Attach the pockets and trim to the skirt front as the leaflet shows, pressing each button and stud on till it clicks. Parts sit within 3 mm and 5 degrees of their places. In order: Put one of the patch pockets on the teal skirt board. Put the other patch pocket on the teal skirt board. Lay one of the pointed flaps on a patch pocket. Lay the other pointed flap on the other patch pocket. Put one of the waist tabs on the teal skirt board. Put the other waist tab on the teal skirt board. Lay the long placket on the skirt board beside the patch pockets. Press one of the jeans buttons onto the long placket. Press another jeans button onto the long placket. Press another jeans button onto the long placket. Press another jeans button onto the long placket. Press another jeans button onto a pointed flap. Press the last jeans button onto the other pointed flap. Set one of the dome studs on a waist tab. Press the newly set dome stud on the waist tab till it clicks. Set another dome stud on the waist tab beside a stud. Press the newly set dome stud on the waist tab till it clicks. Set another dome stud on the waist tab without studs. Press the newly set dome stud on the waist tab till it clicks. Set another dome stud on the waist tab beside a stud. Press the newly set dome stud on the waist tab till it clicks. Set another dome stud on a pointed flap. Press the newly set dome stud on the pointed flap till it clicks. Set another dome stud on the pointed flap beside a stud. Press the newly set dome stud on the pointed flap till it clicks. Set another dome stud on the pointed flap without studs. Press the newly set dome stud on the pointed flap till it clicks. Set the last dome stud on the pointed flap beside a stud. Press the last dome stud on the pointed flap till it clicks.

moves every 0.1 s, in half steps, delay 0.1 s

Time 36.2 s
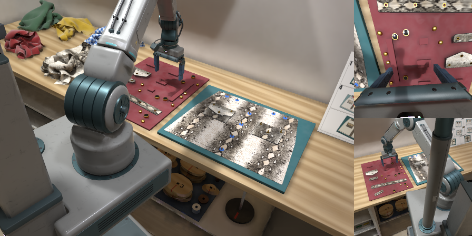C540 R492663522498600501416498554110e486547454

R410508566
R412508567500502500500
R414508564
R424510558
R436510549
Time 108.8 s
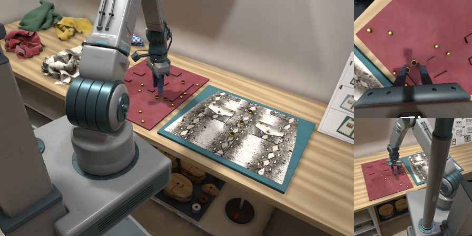C540 R484667498499600501454498589034e476536447

hold
R500500500
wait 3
R500516500
R500534500
R500544500
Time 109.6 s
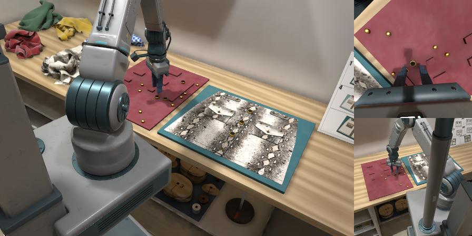C540 R483668498499600501454498589034e476537448

R500538500
R500530500
R500522500
R500512500
hold
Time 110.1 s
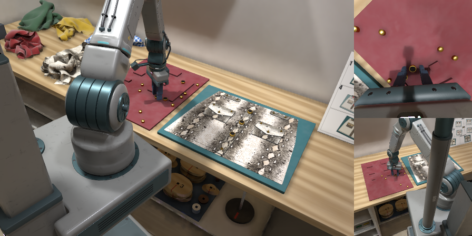C540 R483677498499600501454498589034e476543453

hold
R500500500500500500466
hold
hold
hold
